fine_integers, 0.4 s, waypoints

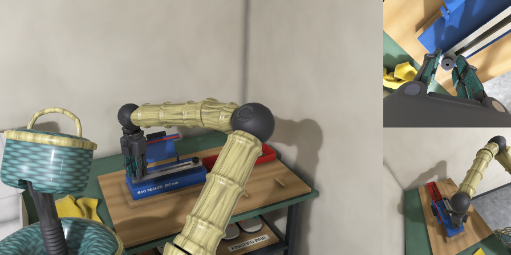R 624 91 955, 0 0 -100, -23 -97 0, 36. Camera -472 -502 1777, 84 28 -47, 30 -95 -3
62419,9103,95492,-31160,3632,4,3563

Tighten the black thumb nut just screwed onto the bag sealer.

62502,9092,95442,-29651,-10241,29,3564
